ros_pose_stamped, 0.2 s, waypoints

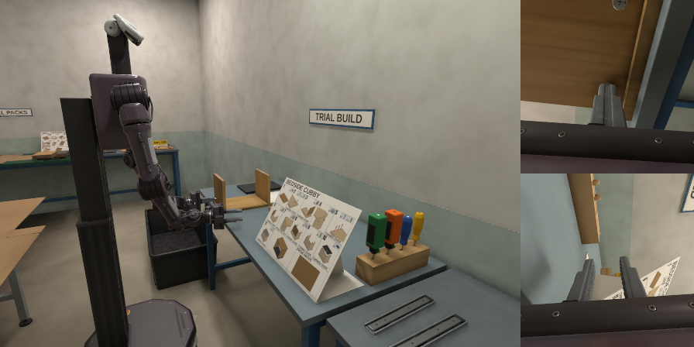R 475 -158 71, 97 -26 0, 1 1 100, 30. L 438 194 40, 100 -1 0, 0 -4 -100, 0. Base. Camera 79 -1238 556, 41 88 -24, 91 -42 0
right_pose: {position: {x: 0.4751, y: -0.1577, z: 0.0706}, orientation: {x: 0.559, y: 0.435, z: 0.425, w: 0.564}}
right_gripper: {position: 0.0300}
left_pose: {position: {x: 0.4384, y: 0.1939, z: 0.0403}, orientation: {x: -0.507, y: 0.493, z: -0.513, w: 0.487}}
left_gripper: {position: 0.0000}
base: {forward: 0.0000, left: 0.0000, turn_left: 0.000}

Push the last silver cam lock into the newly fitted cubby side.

right_pose: {position: {x: 0.4749, y: -0.1576, z: 0.0708}, orientation: {x: 0.559, y: 0.435, z: 0.425, w: 0.564}}
left_pose: {position: {x: 0.4379, y: 0.1938, z: 0.0406}, orientation: {x: -0.506, y: 0.493, z: -0.513, w: 0.487}}
base: {forward: 0.0000, left: -0.0002, turn_left: 0.000}
